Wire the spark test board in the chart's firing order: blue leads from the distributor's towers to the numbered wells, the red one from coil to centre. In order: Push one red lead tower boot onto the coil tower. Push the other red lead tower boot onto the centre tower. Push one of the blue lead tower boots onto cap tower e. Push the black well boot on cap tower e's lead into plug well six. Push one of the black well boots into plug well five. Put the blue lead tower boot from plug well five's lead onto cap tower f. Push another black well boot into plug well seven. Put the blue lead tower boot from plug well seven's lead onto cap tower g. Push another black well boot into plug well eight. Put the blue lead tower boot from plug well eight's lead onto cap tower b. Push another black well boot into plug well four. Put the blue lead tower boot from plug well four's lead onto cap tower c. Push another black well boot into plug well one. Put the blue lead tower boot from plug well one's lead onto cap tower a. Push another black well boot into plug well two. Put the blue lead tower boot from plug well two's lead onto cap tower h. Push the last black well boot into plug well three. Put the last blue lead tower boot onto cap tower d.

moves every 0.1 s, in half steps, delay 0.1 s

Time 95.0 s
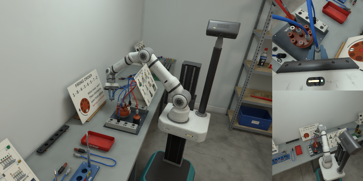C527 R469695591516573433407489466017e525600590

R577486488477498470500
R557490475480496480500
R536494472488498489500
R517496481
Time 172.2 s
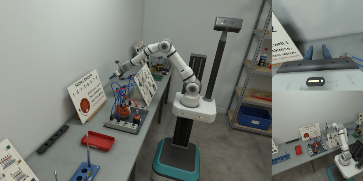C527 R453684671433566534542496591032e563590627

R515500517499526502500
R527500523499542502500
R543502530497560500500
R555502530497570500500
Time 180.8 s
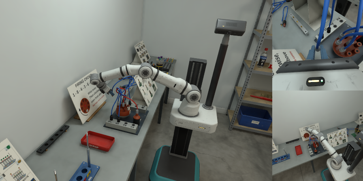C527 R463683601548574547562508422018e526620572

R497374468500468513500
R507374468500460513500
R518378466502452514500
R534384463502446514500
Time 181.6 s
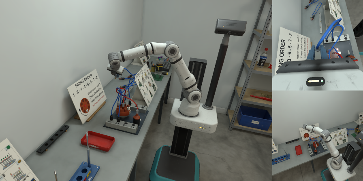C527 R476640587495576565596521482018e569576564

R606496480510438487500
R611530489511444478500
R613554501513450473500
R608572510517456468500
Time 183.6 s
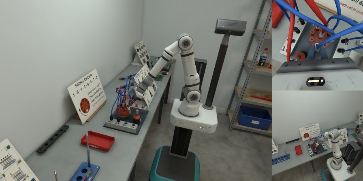C527 R498694573448585491471493596018e583569574

R469492474484464511500
R474494478488474509500
R478496483491484506500
R486498489495492504500
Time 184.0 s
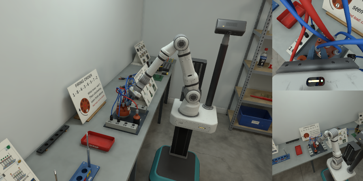C527 R492693568447580473454499589018e579571577

R494498495
hold
hold
hold
R498510499
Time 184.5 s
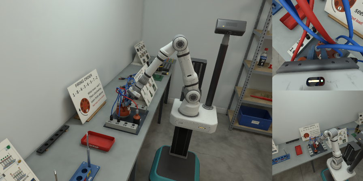C527 R492693568446580472452499588018e578572577

R497520498501500498500
R495522496
R497516498
R500514500
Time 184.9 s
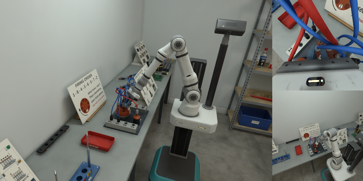C527 R491697567447580472453499588018e574573577

R502514501
hold
hold
R500504500
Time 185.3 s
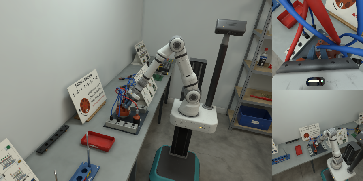C527 R491698567447580472452499588018e573574577

hold
hold
R500512500
R500522500
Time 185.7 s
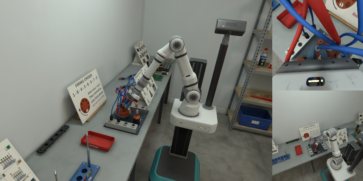C527 R491699567447580472452499588017e572574577

R497528500
R496532499
R496526499
hold
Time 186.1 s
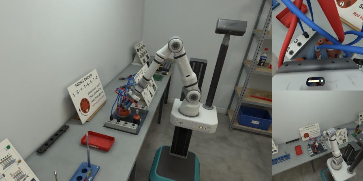C527 R491701567446579472452499588017e570575578

R497514500
R500502500
R502498501
hold
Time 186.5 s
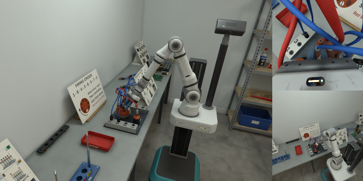C527 R491701567447580472452499588017e571575578

hold
R502498501501500498510
R502500501501500498509
hold
hold
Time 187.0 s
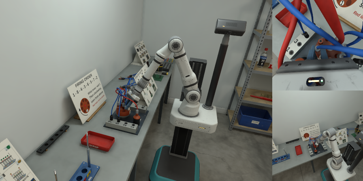C527 R491701567447580472452499588023e571575577

hold
R500496500
R503492502
R512482507
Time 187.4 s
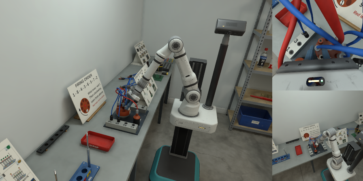C527 R491700568447580472452499588026e572574577

R522470511
R529456515
R535448517
R540440520
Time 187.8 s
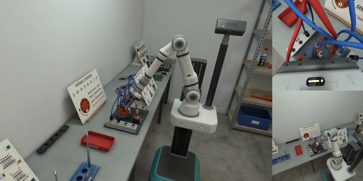C527 R496693570447580472452499588026e582570578

R543436523
R543436523
R537438518497500500500
R522438504488508506500
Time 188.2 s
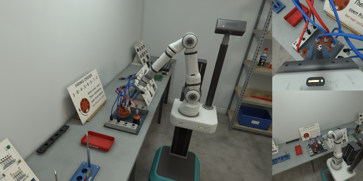C527 R504680574447580472453499588026e600565576

R506434489477518510505
R488424476465526516500
R475416473460530520500
R462412484457534523500
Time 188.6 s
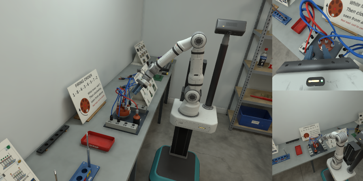C527 R505666572437570467464512593031e611564574

R451410498459538524500
R433418519466544522500
R420430539473550515500
R406458557482554504500
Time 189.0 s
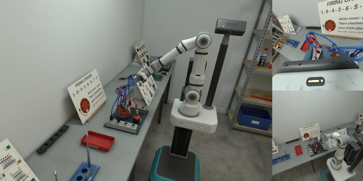C527 R493649573418550472488533594031e614564573

R403486567490556493500
R409516566496556479500
R420538562499554472500
R436556557499554462500
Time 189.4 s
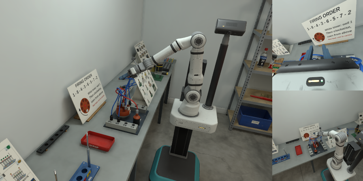C527 R475648586417556501526538589031e599566574

R451570551498552456500
R474580543491550453500
R494582541485550453500
R511578538477550457500
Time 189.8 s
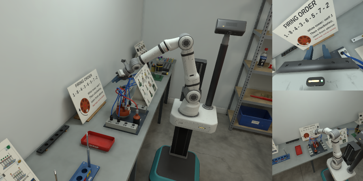C527 R467662596442578524566527570031e579571575

R521572536472548464500
R525558534472542471500
R523544533473534479500
R515522527478526486500
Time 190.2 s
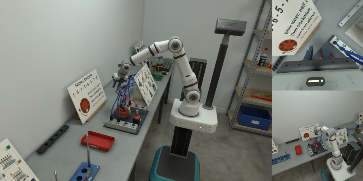C527 R470675603470593521589519541031e568576579

R509506522484518491500
R503498512492510497500
hold
hold
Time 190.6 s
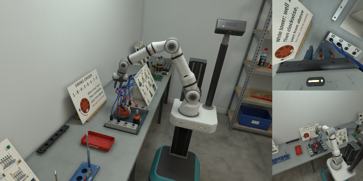C527 R472677607477596515594518529031e566578582

R500498500
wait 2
R500496500
R500484500e499486502
R500468500e497468500
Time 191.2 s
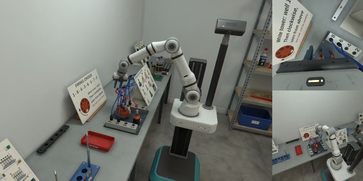C527 R472676607477596515594518529031e567577581

R500454500e499454502
R500446500e503452500
R500446500e503454500
R500452500e500456500
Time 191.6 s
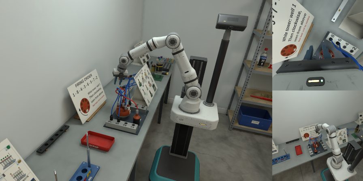C527 R472665607477596515594518529031e567567581

R500456500e497456500
R500456500e499456502
R500456500e500456500
R500458500e497458500
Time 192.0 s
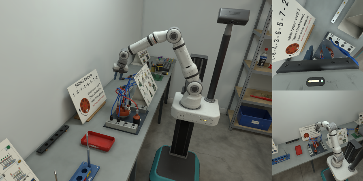C527 R472656607477596515594518529031e567558581

R500468500e494460501
R500482500e494474501
hold
hold
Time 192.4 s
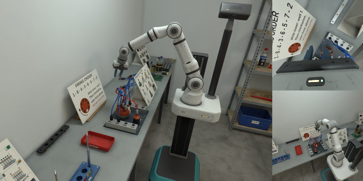C527 R472652607477596515594518529031e566553582

hold
hold
hold
B498500500
B492500500
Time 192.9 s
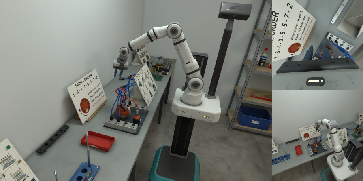C527 R472652607477596515594518529031e567553582

B485500500
B478500500
B471500500
R500500500 B464500500
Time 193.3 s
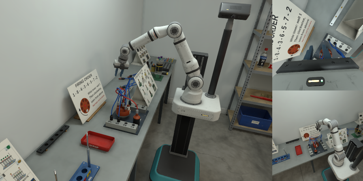C527 R474652613477596516594518529031e569553590

B459500500
B454500500
B450500501
B447500501
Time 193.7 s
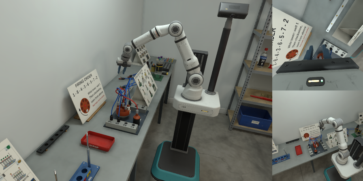C527 R479652629477596516594518529031e574553607

B445500501
B444500501
B444500501
B445500501
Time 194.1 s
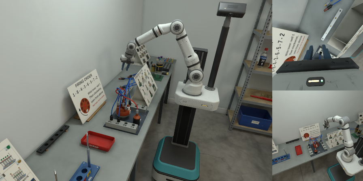C527 R486652651477596515594518529031e581553629

B447500501
B450500501
B454500501
B459500501
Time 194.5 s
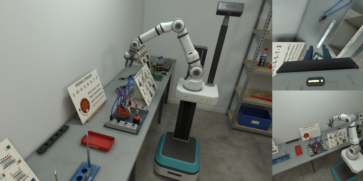C527 R492652671477596515594518529031e587553648

B464500501
B470500501
B477500502
B485500502
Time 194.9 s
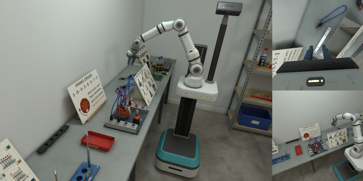C527 R496652685477596515594518529031e591553660

B492500502
hold
hold
hold
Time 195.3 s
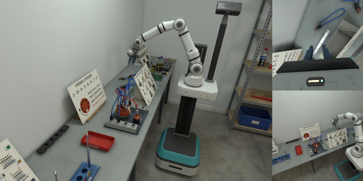C527 R497652687477596515594518529031e591553662

R503500522496508492500 B500500500
R503506545489518484500
R494536561479532481500
R484572558471542485500
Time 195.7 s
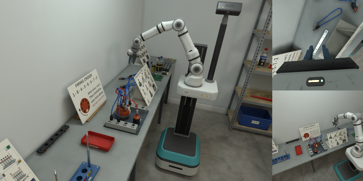C527 R497653693485598512597513520031e586557667

R474598551464546491500
R470606545462548496500
R470608540464550501500
R469610537465552503500
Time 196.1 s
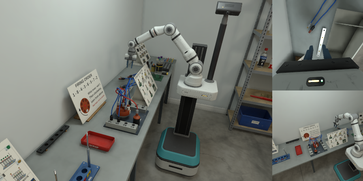C527 R492673703491599491599507485031e572572680

R472610534465552503500
R476608535465552503500
R480604533468550503500
R483600529472550504500
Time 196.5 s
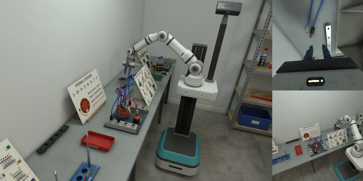C527 R487695710483594471586500450031e564588693

R487588523476544502500
R491574518482536501500
R493558512487526500500
R493544502492516501500
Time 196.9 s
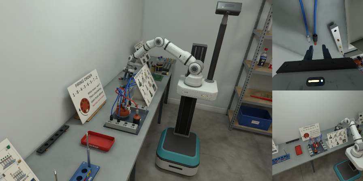C527 R484712715473589463569491428031e561601700

R496524499
hold
hold
hold
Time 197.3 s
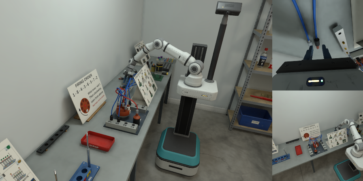C527 R484717715471588462565490425031e560603701

R493524492
R489546484500502500500
R487554480
R487540485
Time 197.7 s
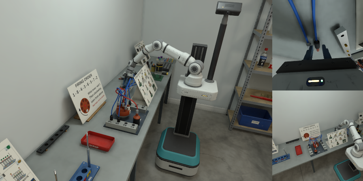C527 R482724713470588462564489424031e558608700

R491528488
R493522492500500500469
hold
hold
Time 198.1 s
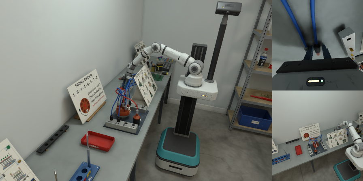C527 R481728711470588462565489424022e556612700

R500500497
hold
hold
hold
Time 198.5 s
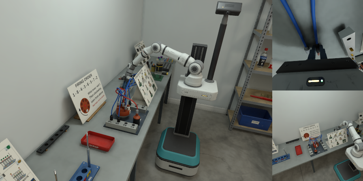C527 R481728711470588462565489424013e556612699

hold
R499470502
R498434503
R496394505502498501500
R499374502503496502500
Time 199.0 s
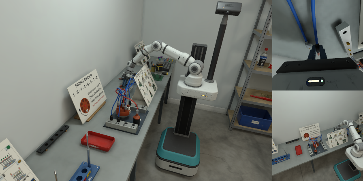C527 R480717711470588463565490425013e558604698

R493356500507492508500
R494350495510488513500
R492350491517484518500
R493350487521480521500
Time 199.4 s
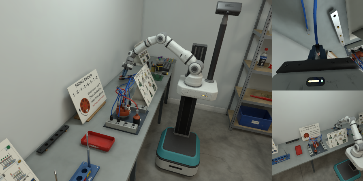C527 R479687711465588467571501429013e567584692

R495350481525476524500
R498350476527474528500
R503354470531472529500
R506354462534472531500
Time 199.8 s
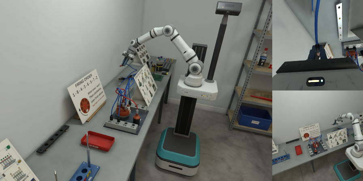C527 R478657706454586476579528446013e580565682

R510356454539470532500
R513360450540468533500
R518364441543468536500
R519368432548468536500
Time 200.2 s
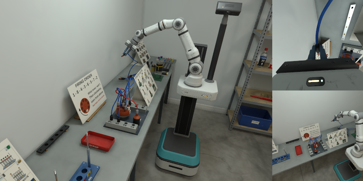C527 R481628696438578488578558475013e598550670

R523372420551468536500
R527380412552468537500
R527390402555468540500
R528400393557470541500
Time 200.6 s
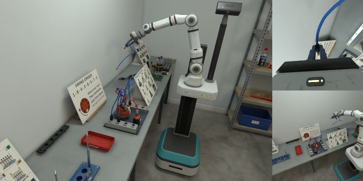C527 R486603678421561498560578517013e619542658

R528414381557472541500
R530426372556474542500
R531440367551478542500
R533452367548480539500
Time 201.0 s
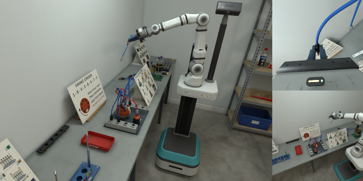C527 R492588653407536502530577557013e635539653

R541466368546482538500
R546478367545484537500
R554492370541484536500
R557506375539486532500
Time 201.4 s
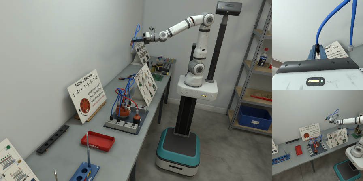C527 R501583626401511499505559580013e640539653

R561528380538486526500
R562550389537486521500
R557580405534486511500
R547604425534488501500
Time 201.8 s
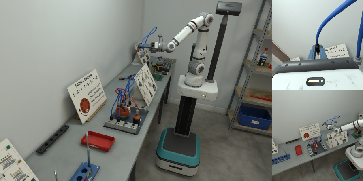C527 R514593604401497490490537592013e636539650

R533626447532490491500
R524638465531492483500
R515646484527494478500
R511646498525496474500
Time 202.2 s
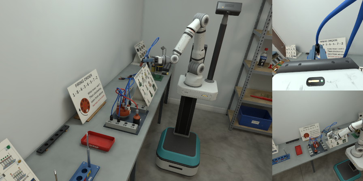C527 R520620596402509485487517598013e624542640

R507648510522498471500
R507646518519500469500
R506646522516502469500
R503644525515502471500
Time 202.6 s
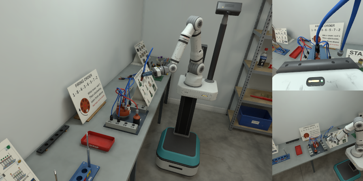C527 R521649599406531487489507599013e609547629

R499644524514502475500
R491642521510502480500
R482636514508502486500
R474628508504502491500
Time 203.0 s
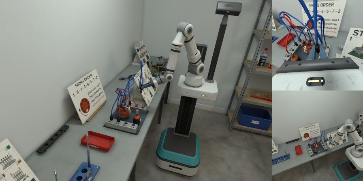C527 R519678603411545491490500600013e588561618

R472610504
R476592502500500497500
R482570501
R487550500
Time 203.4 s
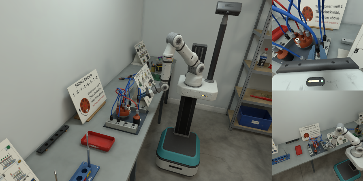C527 R514698603412547492491500600013e573578612

R493526500
hold
hold
hold
